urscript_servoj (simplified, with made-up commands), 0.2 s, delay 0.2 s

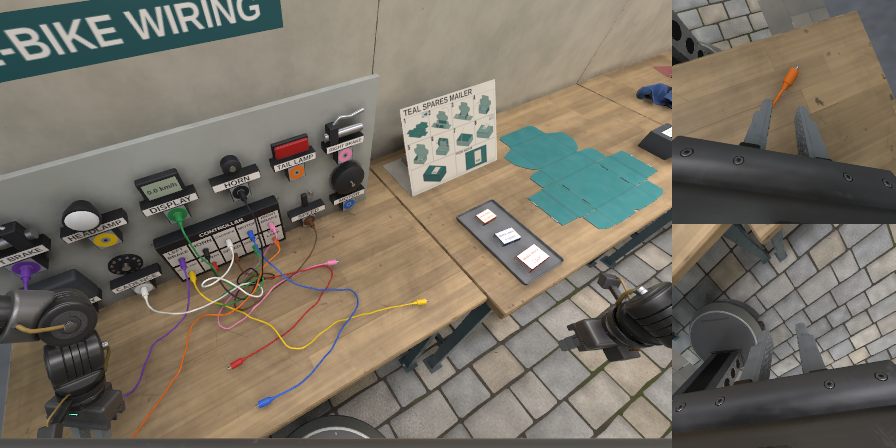R joints 84 81 -122 119 -51 -21 -65, 321 -489 954, 10 1 -100, 10 -99 0, 28. L joints 63 61 -124 106 -65 -5 129, 154 466 868, -58 5 -81, 8 100 1, 28. Torso joints 906. Base. Head 0 52. Camera 125 1 1596, 62 0 -78, 0 -100 0
right: servoj([1.4618, 1.4163, -2.1248, 2.0845, -0.8879, -0.3664, -1.1283])
right: rq_move(189)
left: servoj([1.0983, 1.0614, -2.1605, 1.8427, -1.1419, -0.0901, 2.2595])
left: rq_move(191)
set_torso([0.906])
set_base([0.000, 0.000, 0.0000])
set_head([-0.0001, 0.8996])

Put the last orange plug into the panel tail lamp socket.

right: servoj([1.4604, 1.4151, -2.1256, 2.0852, -0.8866, -0.3688, -1.1273])
left: servoj([1.0558, 1.0713, -2.1543, 1.7906, -1.0984, -0.0570, 2.2433])
set_head([-0.0001, 0.9017])
